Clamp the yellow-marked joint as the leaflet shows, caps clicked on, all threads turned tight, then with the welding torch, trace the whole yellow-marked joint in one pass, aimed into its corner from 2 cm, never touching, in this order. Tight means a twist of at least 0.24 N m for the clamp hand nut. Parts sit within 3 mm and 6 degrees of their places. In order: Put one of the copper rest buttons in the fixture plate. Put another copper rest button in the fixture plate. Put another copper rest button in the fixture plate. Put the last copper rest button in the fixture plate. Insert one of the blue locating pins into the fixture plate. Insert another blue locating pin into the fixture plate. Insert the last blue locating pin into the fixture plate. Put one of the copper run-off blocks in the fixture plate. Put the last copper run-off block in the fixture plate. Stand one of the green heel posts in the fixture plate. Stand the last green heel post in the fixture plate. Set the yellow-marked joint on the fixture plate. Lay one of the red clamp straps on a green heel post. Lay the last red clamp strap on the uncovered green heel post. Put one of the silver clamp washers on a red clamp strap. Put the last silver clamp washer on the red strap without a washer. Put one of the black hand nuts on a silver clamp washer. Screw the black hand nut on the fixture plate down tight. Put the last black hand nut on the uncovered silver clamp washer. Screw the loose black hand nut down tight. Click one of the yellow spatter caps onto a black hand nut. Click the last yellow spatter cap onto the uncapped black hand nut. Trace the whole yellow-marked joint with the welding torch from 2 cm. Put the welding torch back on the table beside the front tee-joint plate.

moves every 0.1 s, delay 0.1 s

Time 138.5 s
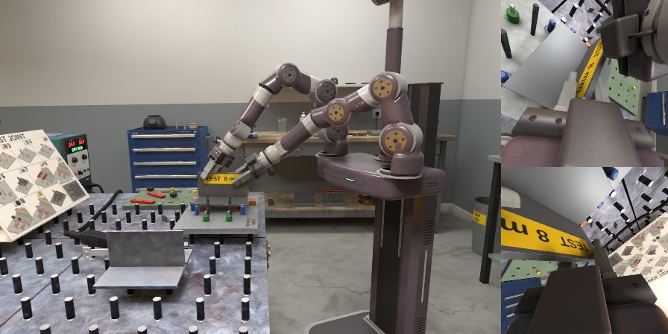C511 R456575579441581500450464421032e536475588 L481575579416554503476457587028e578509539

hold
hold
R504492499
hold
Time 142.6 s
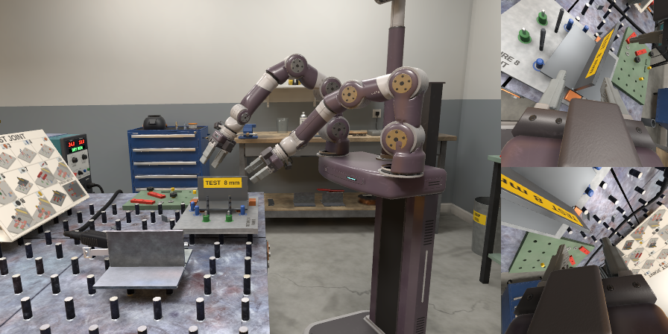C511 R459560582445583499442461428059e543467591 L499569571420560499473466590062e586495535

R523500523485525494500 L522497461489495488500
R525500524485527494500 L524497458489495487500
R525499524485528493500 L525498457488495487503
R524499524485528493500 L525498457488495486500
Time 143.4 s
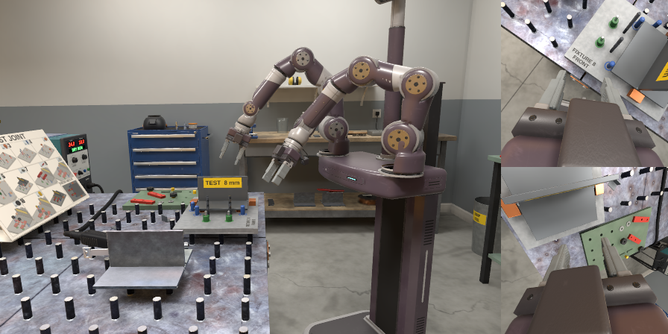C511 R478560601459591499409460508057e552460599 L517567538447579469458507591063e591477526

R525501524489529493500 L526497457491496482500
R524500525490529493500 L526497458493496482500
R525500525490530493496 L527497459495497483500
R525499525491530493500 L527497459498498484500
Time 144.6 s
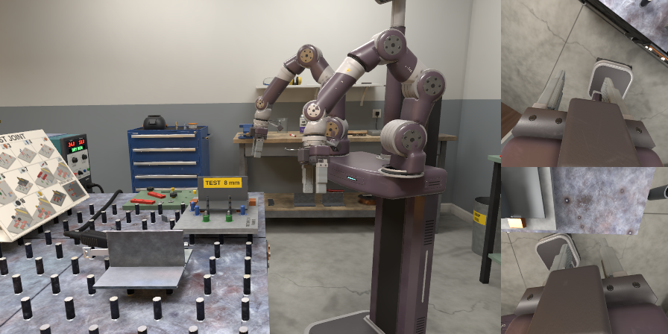C511 R507561632486599500487498599050e561456609 L546564489497597477467521592065e598462508

R525500525498531493500 L521497466512501497500
R524500524499530493500 L519497468511501498500
R522499522500528493500 L517497471509501499500
R518499518500522495500 L514497477507501500500
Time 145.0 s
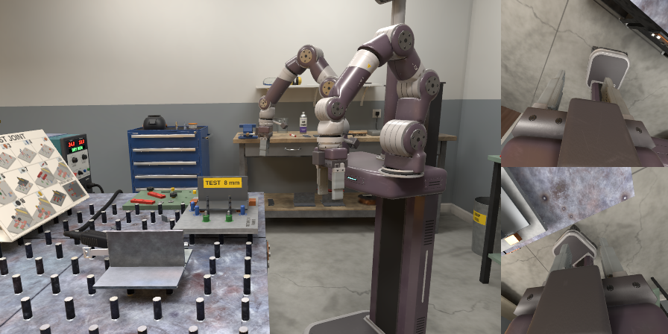C511 R517561641495600500530502595050e562456613 L554563476501600494470506595065e601460502

R513500513500516496500 L511498483505501500500
R507500507 L506499490
R502499503501502499500
R500499501
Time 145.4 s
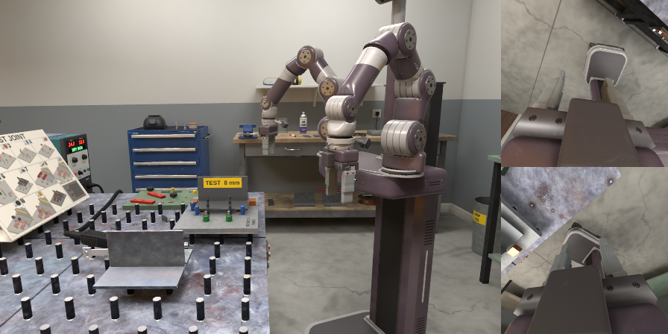C511 R521561646499600500548500588050e562456615 L557562470500600500471500596065e601460499

L501499500500500500500
hold
hold
L500500499
hold
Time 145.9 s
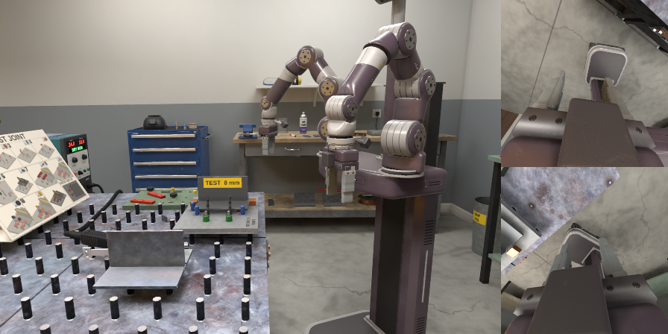C511 R521561646499600501548500588050e562456615 L558562470500600500471500596065e601460499

B499499502
B498496508
B496491516
B494486525
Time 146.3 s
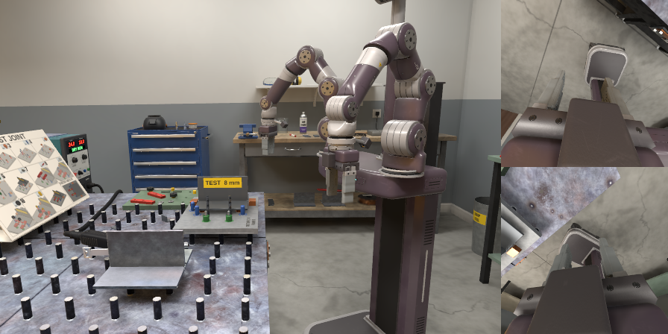C511 R521561645499600501547499588050e562456615 L558562469500600500470500595065e601460499

B492481533
L501499502 B491476542
B489472550
B488468557
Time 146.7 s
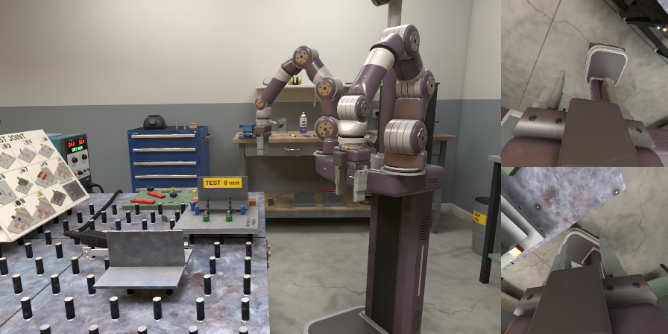C511 R513561645499600501538499592050e557456618 L567562473500600500461500592065e607460506

B486464563
B485461569
B484458574
B484455579
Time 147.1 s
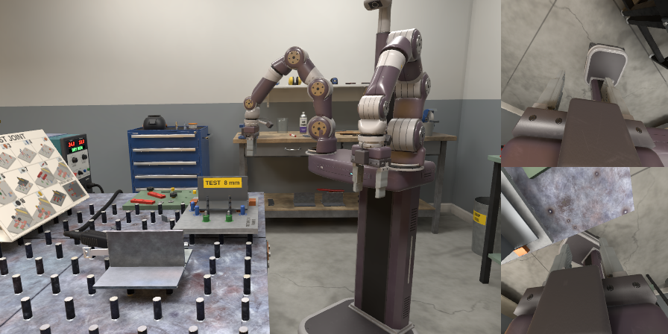C511 R500561641499600501521499598050e548456622 L583562481500600500445500584065e617460522

B484453582
B483452585
R500500500 B482451586
B482450587
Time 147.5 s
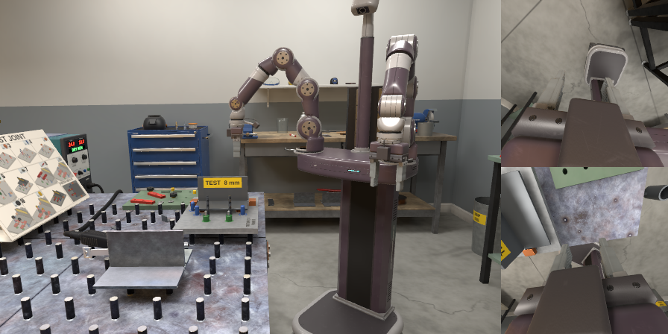C511 R483561632499600501498499600050e534456625 L601562497500600500427500569065e624460543

B483451586
B483452585
B483453583
B483454580
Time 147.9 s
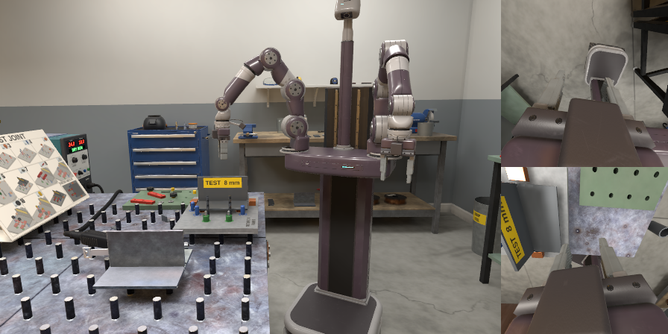C511 R468561620499600500473500596050e519456625 L616562517500600500413500549065e627460568

B484457576
B485460571
B487463566
B488466559
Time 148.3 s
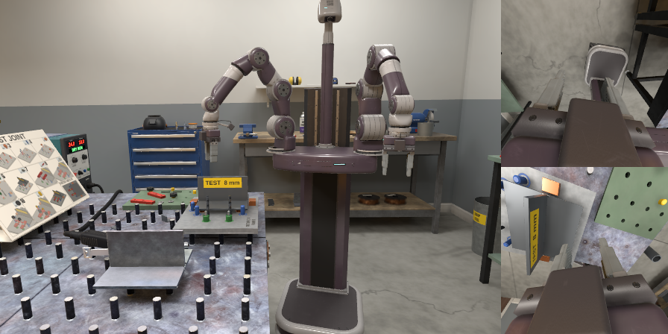C511 R458561605499600500453500588050e506456622 L624562538500600500404500528065e624460590

B489470552
B490475545
B491480537
B493484528
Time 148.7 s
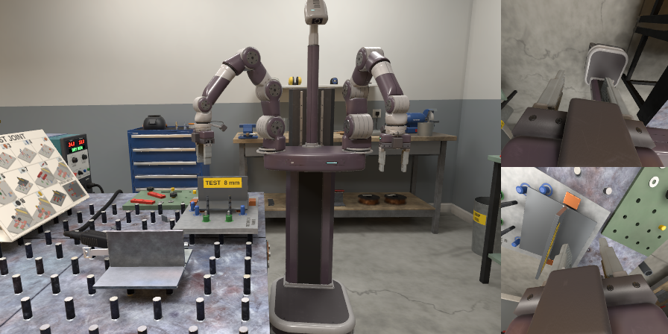C511 R452561593499600500440500580050e498456618 L627562553500600500401500513065e619460604

B495489519
B498494511
hold
hold
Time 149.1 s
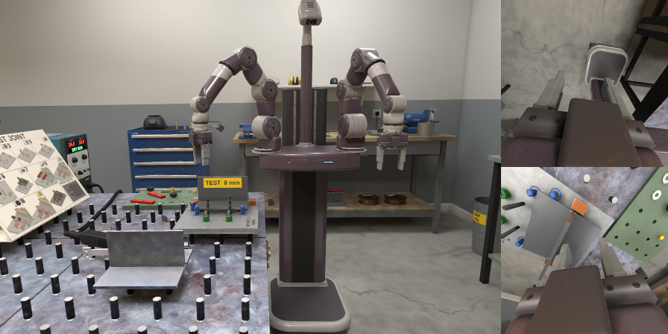C511 R451561589499600500435500576050e495456616 L628562559500600500400500507065e617460610

hold
hold
hold
hold
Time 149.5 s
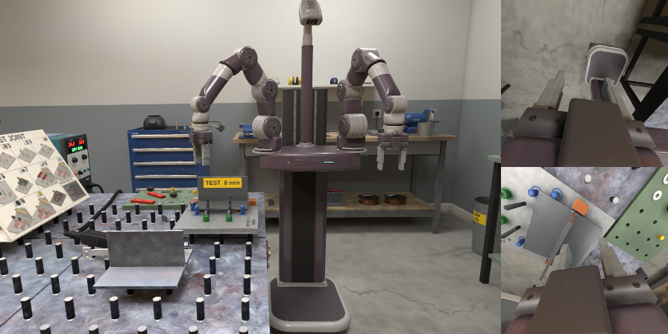C511 R451561588499600500435499576050e495456616 L628562559500600500400500507065e616460610

hold
R494503507500495500500
R486508515501489500500
R477514524501483501500
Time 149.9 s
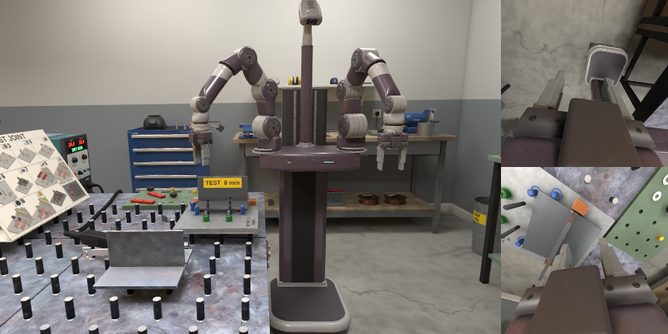C511 R450561589499600500433500574050e494456616 L628562559500600500400500507065e616460610

R470518531501478501500
R465520536501474501500
R463522538502473501500
R463522538502473502500
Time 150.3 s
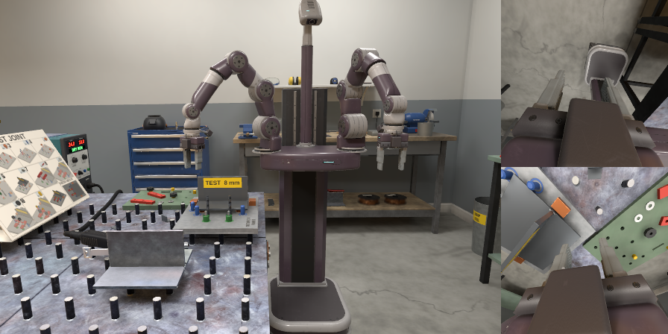C511 R438568601499600500414499551050e484461618 L628562559500600500400500507065e617460610

R463522538503472502500
R463521539503472502500
R463522539503472502500
R463522538502472501500
